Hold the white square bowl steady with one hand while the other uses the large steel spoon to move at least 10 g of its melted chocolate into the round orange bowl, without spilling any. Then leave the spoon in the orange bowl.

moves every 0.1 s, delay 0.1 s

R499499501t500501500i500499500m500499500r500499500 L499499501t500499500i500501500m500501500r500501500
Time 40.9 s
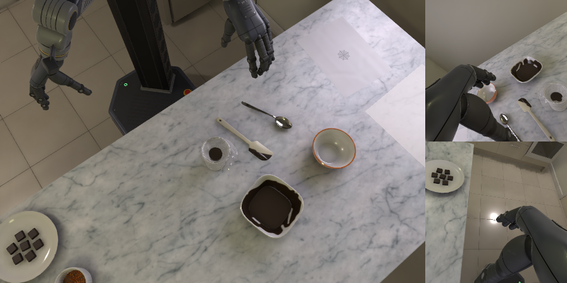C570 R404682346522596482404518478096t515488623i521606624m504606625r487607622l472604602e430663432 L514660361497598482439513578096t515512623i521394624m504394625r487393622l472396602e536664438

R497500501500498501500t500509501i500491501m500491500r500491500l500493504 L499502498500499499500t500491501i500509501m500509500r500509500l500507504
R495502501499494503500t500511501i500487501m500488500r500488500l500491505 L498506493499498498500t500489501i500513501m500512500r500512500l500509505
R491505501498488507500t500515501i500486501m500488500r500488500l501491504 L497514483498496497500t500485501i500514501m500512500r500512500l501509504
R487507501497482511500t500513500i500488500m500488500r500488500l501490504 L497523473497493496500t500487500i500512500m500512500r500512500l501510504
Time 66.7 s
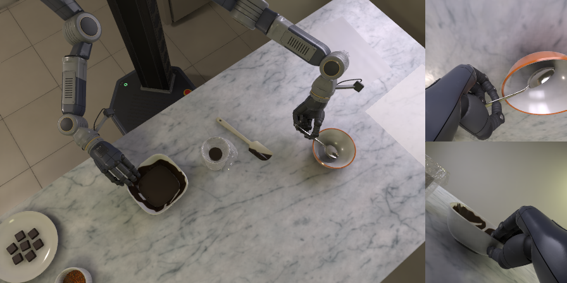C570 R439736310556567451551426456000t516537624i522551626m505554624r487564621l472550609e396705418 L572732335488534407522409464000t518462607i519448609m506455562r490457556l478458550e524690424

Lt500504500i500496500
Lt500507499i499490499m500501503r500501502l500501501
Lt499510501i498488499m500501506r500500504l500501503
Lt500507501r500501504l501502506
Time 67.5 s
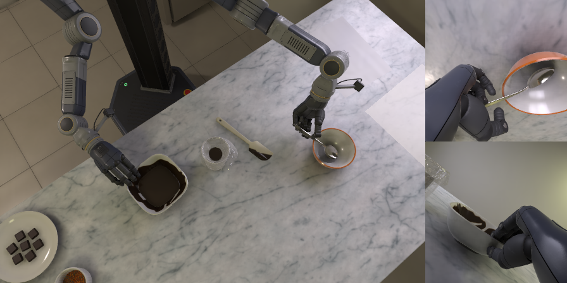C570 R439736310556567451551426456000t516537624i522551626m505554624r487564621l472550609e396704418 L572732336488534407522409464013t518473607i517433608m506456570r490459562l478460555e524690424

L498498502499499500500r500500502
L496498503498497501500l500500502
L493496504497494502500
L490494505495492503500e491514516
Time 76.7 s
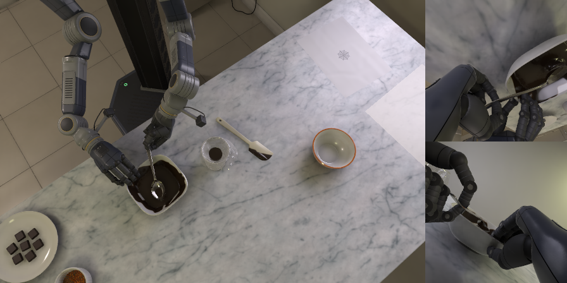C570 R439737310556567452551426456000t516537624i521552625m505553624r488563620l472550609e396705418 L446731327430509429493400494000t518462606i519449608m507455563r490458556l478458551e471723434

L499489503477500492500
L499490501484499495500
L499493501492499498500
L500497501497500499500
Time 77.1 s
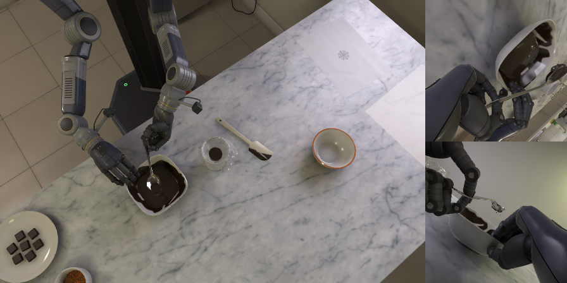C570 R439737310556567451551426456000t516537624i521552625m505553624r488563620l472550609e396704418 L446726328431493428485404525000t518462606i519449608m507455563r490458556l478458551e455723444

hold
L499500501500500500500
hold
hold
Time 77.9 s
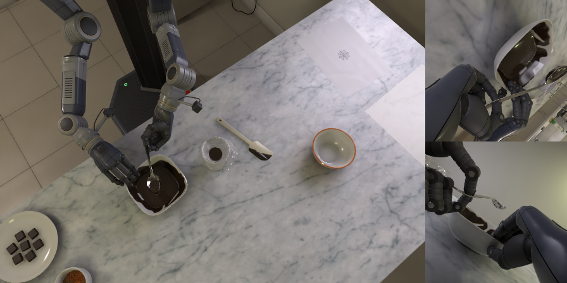C570 R439737310556567451551426456000t515537624i521552625m505553624r488563620l472550609e396705418 L446726328431492428485404525000t518462606i519449608m507455563r490458556l478458551e454723445

L502492502
L505484503
L513473505
L521465507500500499500
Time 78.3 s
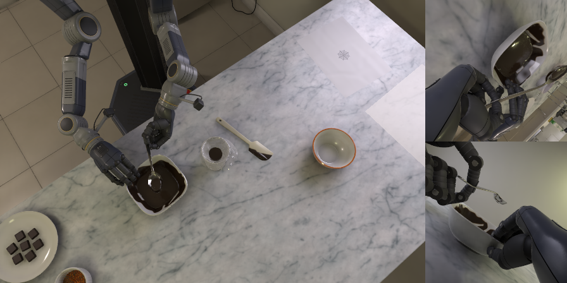C570 R439737310556567451551426456000t515537624i521552625m505553624r488563620l472550609e396705418 L447723328431492428485404525000t518462606i519449608m507455563r490458556l478458551e455723444

L531463509500499499500
L538465512500498500500
L544472513499495500500
L548480513499491500500
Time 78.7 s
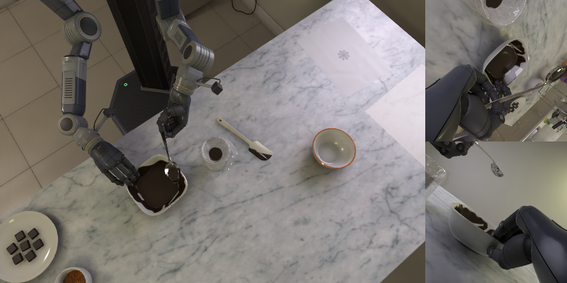C570 R439737310556567451551426456000t515537624i521552625m505553624r488563620l472550609e396705418 L463706332433493426483404524000t518462606i519449608m507455563r490458556l478458551e463724439

L551488514500488500500
L552494513500487500500
L552500512499486500500
L552504512499485500500
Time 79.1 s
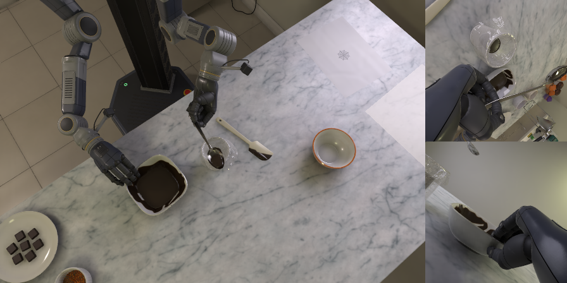C570 R439737310556567451551426456000t515537624i521552625m505553624r488563620l472550609e396705418 L487702336447493415479404521000t518462606i519449608m507455563r490458556l478458551e467724436

L552508511500485500500e505499502
L552511510500485500500
L552515509500485499500
L550517507500486499500
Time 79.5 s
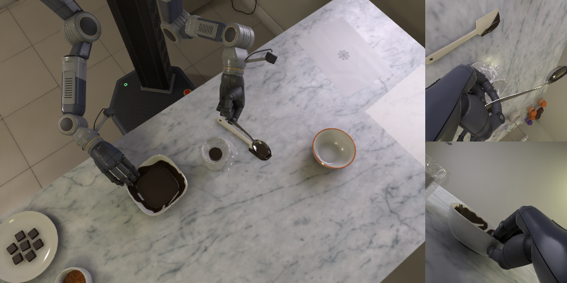C570 R439737310556567451551426456000t515537624i521552625m505553624r488563620l472550609e396704418 L508706339465493407476404517000t518462606i519449608m507455563r490458556l478458551e468723437

L550518507500486500500
L550520507500486500500
L549521506500486500500
L548522506500487500500
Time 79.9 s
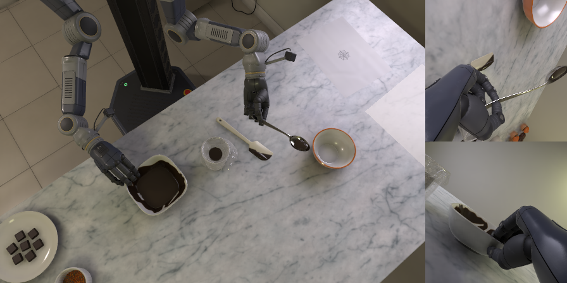C570 R439737310556567451551426456000t515537624i521552625m505553624r488563620l472550609e396704418 L531714341485493401473404511000t518462606i519449608m507455563r490458556l478458551e472723436

L544521506501489501500
L539517507503492504500e523496499
L529507506506495510500
L519497505509497516500
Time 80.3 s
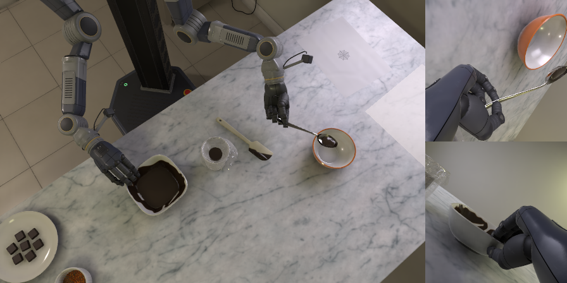C570 R439737310556567451551426456000t516537624i521552625m505553624r488563620l472550609e396704418 L554724343501496400476403504000t518462606i519449608m507455563r490458556l478458551e479722434

L508489502512498522500
Rt501515495r500498499 L503483500514499526500
L504480498514500527500
L507479496514501527500
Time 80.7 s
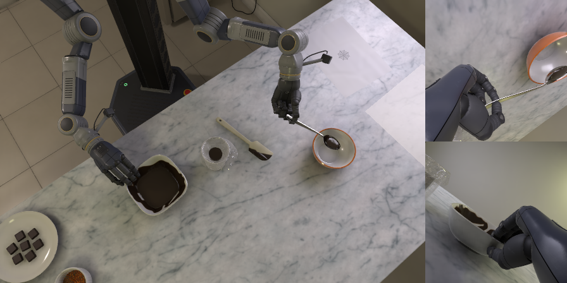C570 R439737310556567452551426456000t515537624i521552625m505553624r488563620l472550609e396705418 L558720344502516401510402485000t518462606i519449608m507455563r490458556l478458551e496716430

L511478495514501528500e551457478
L513478494514500527500e548450476
L513480493513500525500
L512482494511500521500
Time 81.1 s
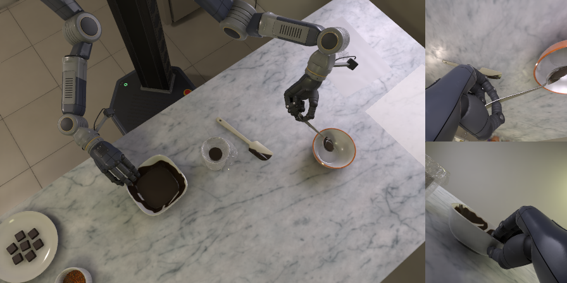C570 R439737310556567451551426456000t515537624i521552625m505553624r488563620l472550609e396705418 L563712341491536407547419464000t518462606i519449608m507455563r490458556l478458551e517698421

L508487496508500515500
L504492499505500509500
L501496501
hold
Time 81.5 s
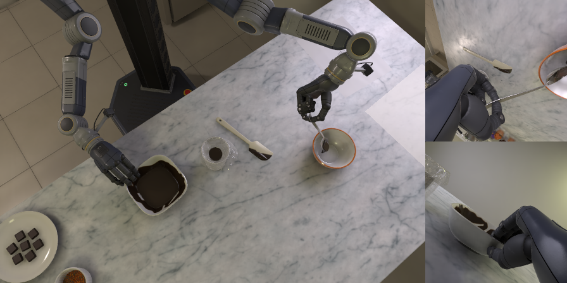C570 R439737310556567452551426456000t515537624i521552625m505553624r488563620l472550609e396705418 L566708339483543412562435456000t518462606i519450608m507455563r490458556l478458551e526680412

L499499501
hold
hold
L499499502500500500500
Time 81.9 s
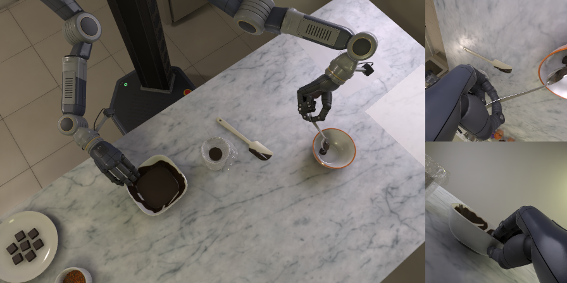C570 R439737310556567452551426456000t515537624i521552625m505553624r488563620l472550609e396705418 L566708339483543411562435456000t518462606i519450608m507455563r490458556l478458551e527679411

hold
hold
hold
hold
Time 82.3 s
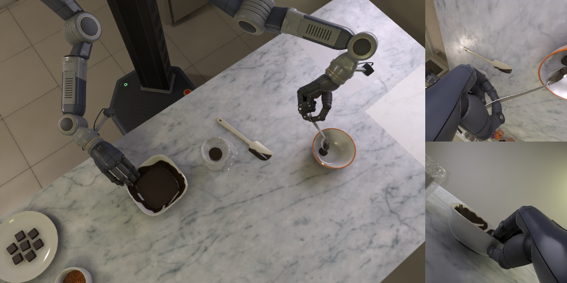C570 R439737310556567452551426456000t515537624i521552625m505553624r488563620l472550609e396705418 L566708339483543412562435456000t518462606i519450608m507455563r490458556l478458551e527679411

hold
L498499501
hold
hold
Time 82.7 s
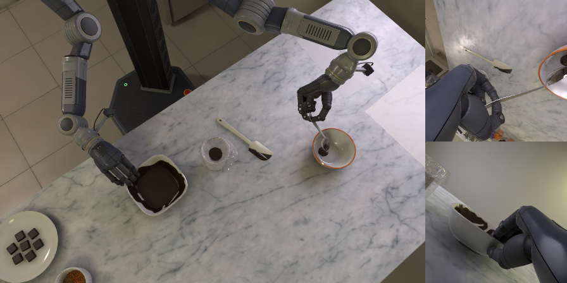C570 R439737310556567452551426456000t515537624i521552625m505553624r488563620l472550609e396705418 L566708339483543412562435456000t518462606i519450608m507455563r490458556l478458551e527679411

hold
hold
hold
hold
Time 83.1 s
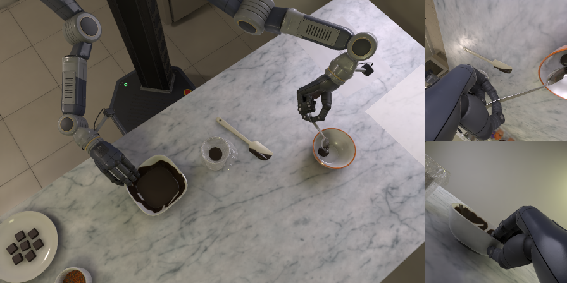C570 R439737310556567452551426456000t515537624i521552625m505553624r488563620l472550609e396705418 L566708339483543412562435456000t518462606i519450608m507455563r490458556l478458551e527679411

hold
Lt501485490r500499500
hold
hold
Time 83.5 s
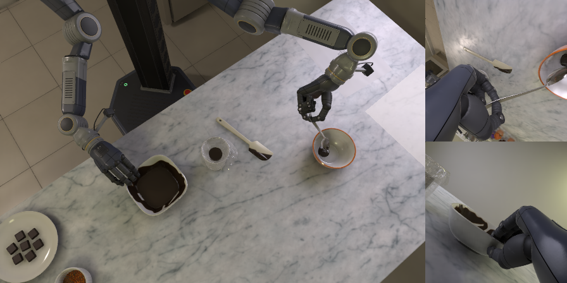C570 R439737310556567452551426456000t515537624i521552625m505553624r488563620l472550609e396705418 L566708339483543412562435456000t518462606i519450608m507455563r490457556l478458551e527679411

hold
hold
hold
hold
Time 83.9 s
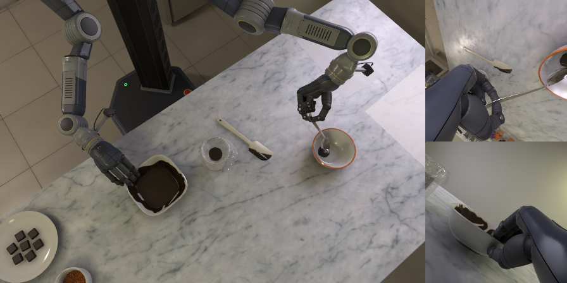C570 R439737310556567452551426456000t515537624i521552625m505553624r488563620l472550609e396705418 L566708339483543412562435456000t518462606i519450608m507455563r490457556l478458551e527679411

hold
hold
hold
hold
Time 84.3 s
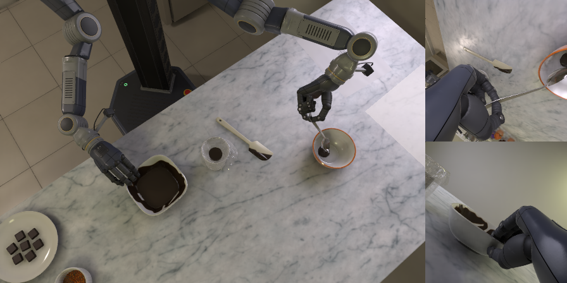C570 R439737310556567452551426456000t515537624i521552625m505553624r488563620l472550609e396705418 L566708339483543412562435456000t518462606i519450608m507455563r490457556l478458551e527679411

hold
L495502503497500494500
Rt502515494m500494497r500499500 L492506505494500488500
L488511508491500482500
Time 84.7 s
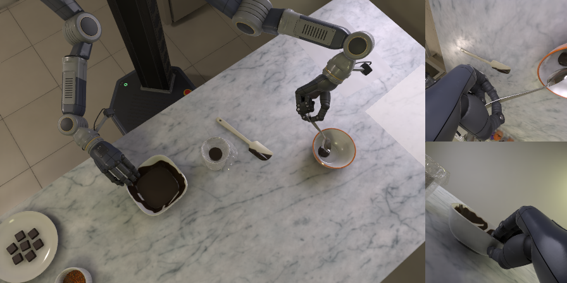C570 R439737310556567452551426456000t515537624i521552625m505553624r488563620l472550609e396705418 L565709340485542410558430458000t518462606i519450608m507455563r490457556l478458551e525682412

L485513509488500478500
L483515509486500475500
L484516508484501471500e454546528
L485515507483501468500e448542526
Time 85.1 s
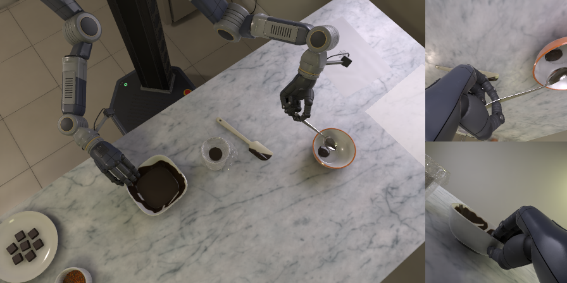C570 R439737310556567451551426456000t515538623i521552625m504553624r488564620l472550609e396705418 L560715343497527404530408474000t518462606i519450608m507455563r490457556l478458551e513703423

L488512505483500468500e446535520
L483508502485501472500
L469502500488504478500
L456493499491507484500
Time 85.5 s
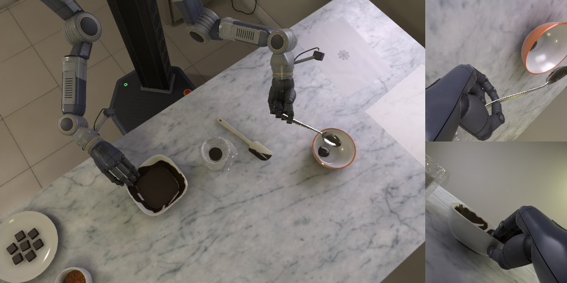C570 R439737310556567451551426456000t515538623i521552625m504553624r488564620l472550609e396705418 L555719344502505400491401495000t518462606i519450608m507455563r490457556l478458551e490719433

L447484499494511491500
L443478500497514496500
L441476501499515499500
L441477500500516500500
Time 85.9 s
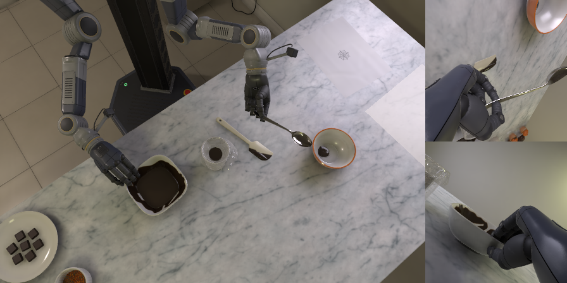C570 R439737310556567451551426456000t515538623i521552625m504553624r488564620l472550609e396705418 L529712344485496401476403508000t518462606i519450608m507455563r490457556l478458551e473723436

L440478499500517501500
L439480498500517501500
L439483498500517500500
L438487497500518500500
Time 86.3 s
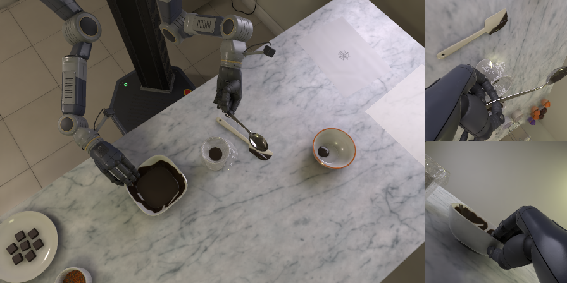C570 R439737310556567451551426456000t515538623i521552625m504553624r488564620l472550609e396705418 L503703344462496408479403513000t518462606i519450608m507455563r490457556l478458551e468724436

L437490496500518500500
L437496494500517500500
L438502493500516500500
L440510493500514501500
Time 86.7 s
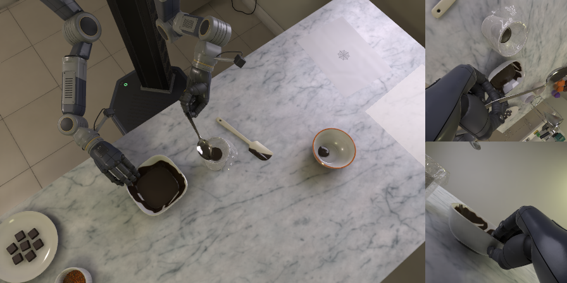C570 R439737310556567451551426456000t515538623i521552625m504553624r488564620l472550609e396705418 L475700342440496420483403518000t518462606i519450608m507455563r490457556l478458551e464724438

L442519492501509501500
L447525492504505502500
L456529493510502503500
L469527494518500505500
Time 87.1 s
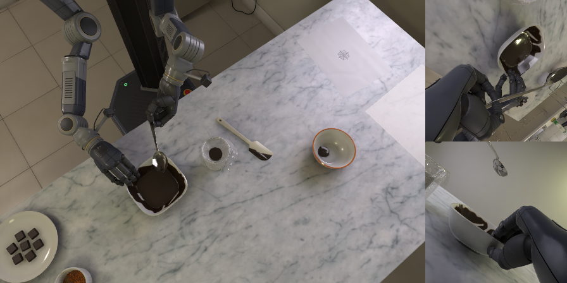C570 R439737310556567451551426456000t515538623i521552625m504553624r488564620l472550609e396705418 L452708339431497428487402517000t518462606i519450608m507455563r490457556l478458551e457723443

L484517495525500507500e547501473
L495511494528500508500
L502512493528500508500
L501513493522501506500
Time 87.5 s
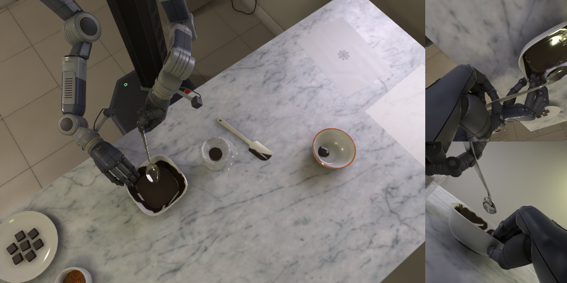C570 R439737310556567451551426456000t515538623i521552625m504553624r488564620l472550609e396705418 L444717336430515430496401483000t518462606i519450608m507455563r490457556l478458551e472723434

L502518495513500503500
L501519497505500502500
L500514498
L501509498499500499500
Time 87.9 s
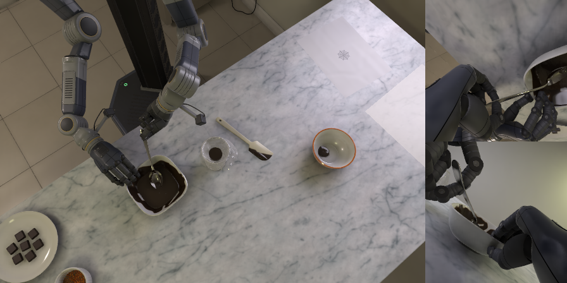C570 R439737310556567451551426456000t515538623i521552625m504553624r488564620l472550609e396705418 L444726333429526435502408461000t518462606i519450608m507455563r490457556l478458551e481721425

L501506496497500498500
L501504494496500499500
L501503494497500499500
L502503494497500499500
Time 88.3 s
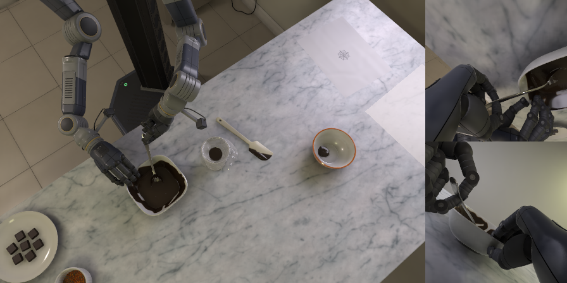C570 R439737310556567451551426456000t515538623i521552625m504553624r488564620l472550609e396705418 L445729331429524434501406465000t518462606i519450608m507455563r490457556l478458551e480721426

L502502493497500499500
L501501494497499499500
L500501496
L500502499492500497500
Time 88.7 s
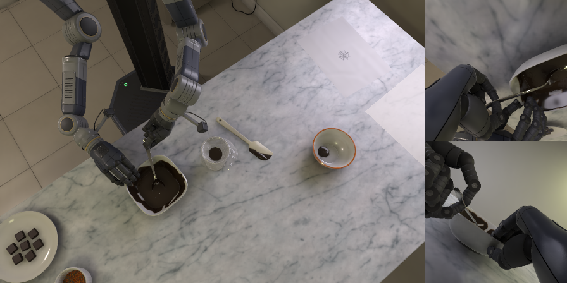C570 R439737310556567451551426456000t515538623i521552625m504553624r488564620l472550609e396705418 L446730328429523433500405468000t518462606i519450608m507455563r490457556l478458551e481721425

L499505502477500493500
L498503504467500490500
L498496505467500490500
L499492503473499492500
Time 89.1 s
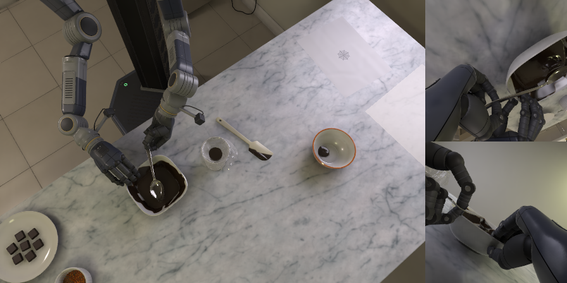C570 R439737310556567451551426456000t515538623i521552625m504553624r488564620l472550609e396705418 L446731328430508429492400497000t518462606i519449608m507455563r490457556l478458551e467724437

L500491501483499494500
L500492501491500497500
hold
L500498501499499500500
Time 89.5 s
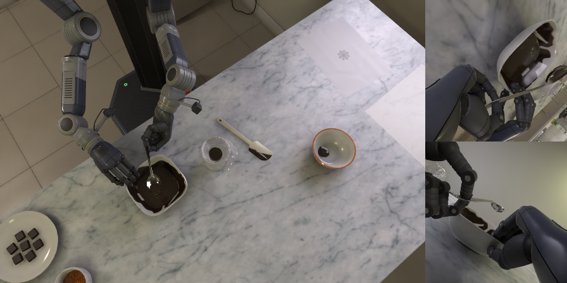C570 R438737310556567451550426456000t515538623i521552625m504553624r488564620l472550609e396705418 L446728328430493428484404524000t518462606i519450608m507455563r490457556l478458551e454723445

hold
hold
hold
hold
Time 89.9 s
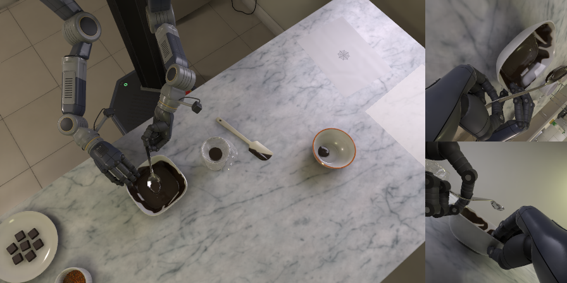C570 R438737310556567451551426456000t515538623i521552625m504553624r488564620l472550609e396705418 L446727328431493428484405525000t518462606i519450608m507455563r490457556l478458551e453723445

hold
hold
hold
hold
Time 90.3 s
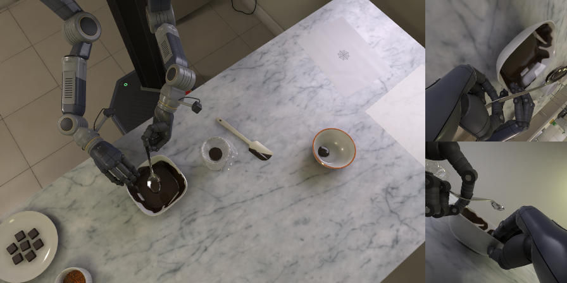C570 R439737310556567451551426456000t515538623i521552625m504553624r488564620l472550609e396705418 L446727328431493428484405525000t518462606i519450608m507455563r490457556l478458551e453723445

L501492502
L505484503500501499500
L512473505501501499500
L520464507501500499500
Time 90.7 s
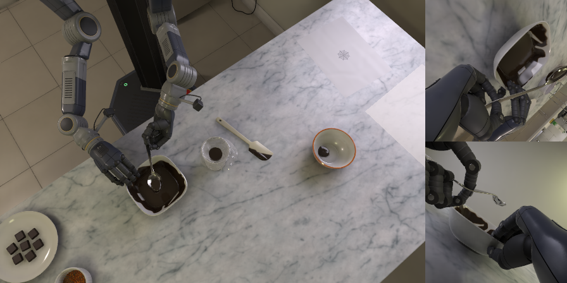C570 R439737310556567451551426456000t515538623i521552625m504553624r488564620l472550609e396705418 L447724328431493428484405525000t518462606i519450608m507455563r490457556l478458551e455723444

L529461509500498499500
L537464511500497500500
L544471513500495500500
L548478513499492500500
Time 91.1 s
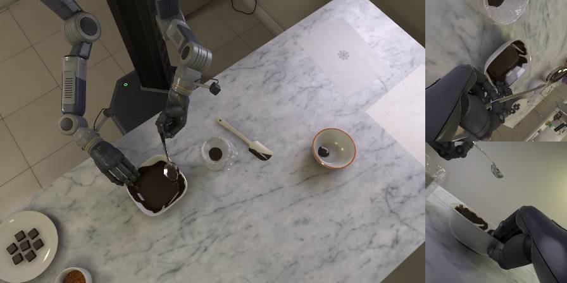C570 R439737310556567451551426456000t515538623i521552625m504553624r488564620l472550609e396705418 L462707332433495426482404523000t518462606i519450608m507455563r490457556l478458551e463724439

L550486513499489500500
Rt502514495i500494498r500497499 L551492513500487500500
L552498513500486500500e507499501
L553503512500485500500
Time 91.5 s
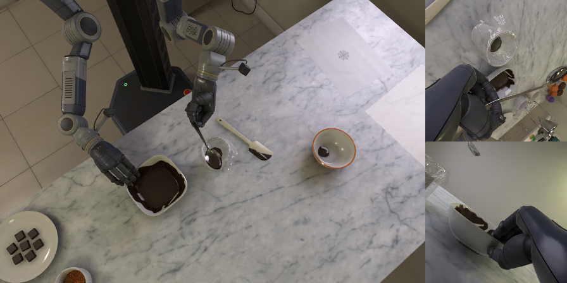C570 R439737310556567451551426456000t515538623i521552625m504553624r488563620l472550609e396705418 L485702336447495415478404519000t518462606i519450608m507455563r490457556l478458551e467724436

L553508511499485499500
L551511509499486499500
L551514509500486500500
L551516508500485500500
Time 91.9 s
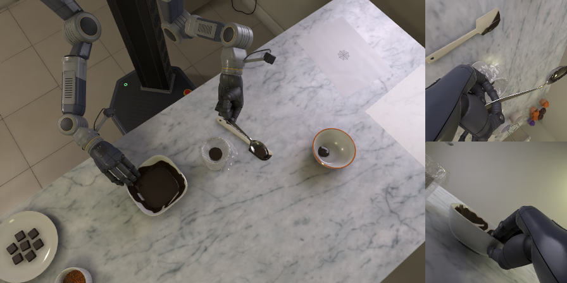C570 R439737310556567451551426456000t516538623i522552625m504553624r488563620l472550609e396704418 L510706340466495406474404515000t518462606i519450608m507455563r490457556l478458551e469723437

L551518507500485500500
L550520507500486500500
L549521506500486500500
L548522506500487500500e514498501
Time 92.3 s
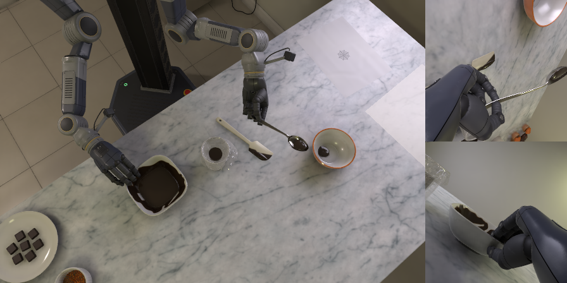C570 R439737310556567451551426456000t516537623i522552625m504553624r488563620l472550609e396704418 L533715342487495401472404509000t518462606i519450608m507455563r490457556l478458551e472723436

L545521506501489501500
L541518507502491503500
L531509506505494509500
L520499505509497515500
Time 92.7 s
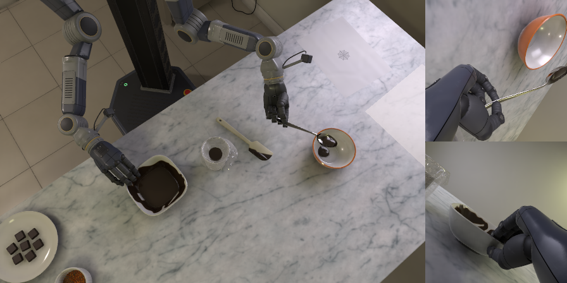C570 R439737310556567451551426456000t516537623i522552625m504553624r488563620l472550609e396705418 L553724343502497400475403503000t518462606i519450608m507455563r490457556l478458551e480722435

L509490503512499521500
L503484501513499525500
L504480499514500527500
L506479497515501527500e553464483
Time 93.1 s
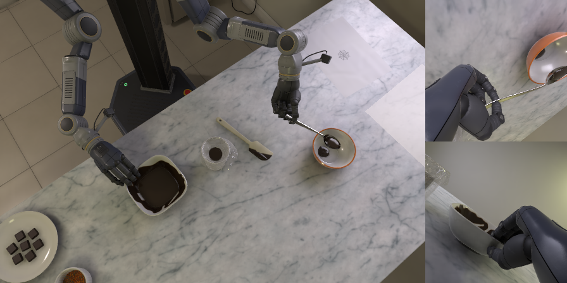C570 R439737310556567451551426456000t516538623i522552625m504553624r488563620l472550609e396705418 L558720344502516401508402484000t518462606i519450608m507455563r490457556l478458551e496716431

L510479495515501527500e552456479
L514479494514500527500e546451474
L513479493512500525500e539448471
L512482493511500522500
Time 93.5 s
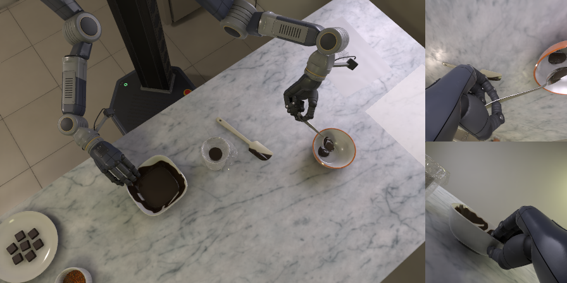C570 R439737310556567451551426456000t516537623i522552625m504553624r488563620l472550609e396705418 L563713341490536407545419463000t518462606i519450608m507455563r490457556l478458551e518698422

L509486496509500516500
L505490498506500510500
L501495500503500505500
hold
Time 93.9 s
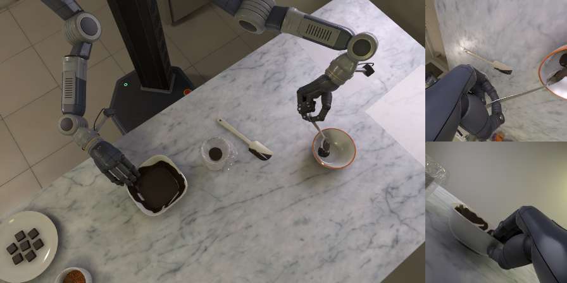C570 R439737310556567451551426456000t516538623i522552625m504553624r488563620l472550609e396704418 L566708339482544412561435455000t518462606i519450608m507455563r490457556l478458551e527679412

hold
hold
hold
hold
